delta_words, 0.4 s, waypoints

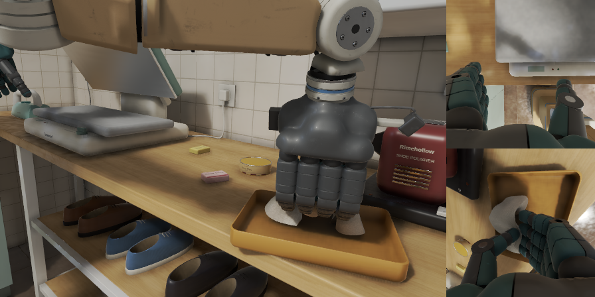R 155 193 457, 10 95 29, -30 31 -90, 0, tips 0 -16 178, 43 7 182, 14 7 182, -14 7 182, -43 7 182. L -751 83 1133, 26 91 31, 76 0 -65, 156, tips 0 97 180, 43 -93 183, 14 -93 183, -14 -93 183, -43 -93 183. Camera 1115, 1 24 97, 100 -3 0

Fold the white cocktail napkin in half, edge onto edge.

R left 10 down 20 near 25 tipnear 2 tipleft 1t500503499i500498499m500498499r500498499l500498499 L right 0 tipaway 0
